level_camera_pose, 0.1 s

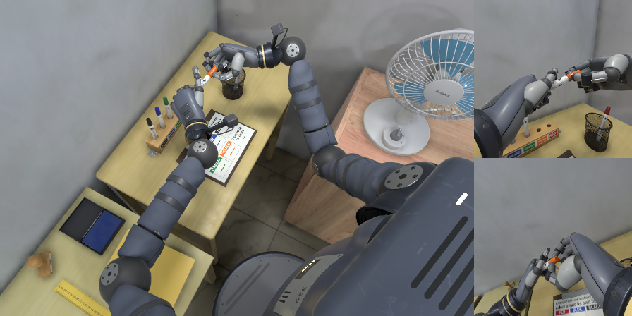R -50 619 536, -71 29 -64, -67 -2 74, 3, tips 18 33 107, 18 57 108, 6 45 63, -10 43 56, -22 42 51. L -80 683 539, 17 54 83, 65 56 -51, 0, tips 60 -96 82, 23 -43 55, 5 -46 63, -12 -44 55, -30 -43 49. Base. Camera 869, 3 90 44, 100 -4 0
R488655384429529436433498574003t500500500i500500500m500500500r500500500l500500500 L480671385517554583565556449000t500500500i500500500m500500500r500500500l500500500 B500500500

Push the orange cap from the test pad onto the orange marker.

Rt500498500 Lt500501501i500499499m500498496r500499498
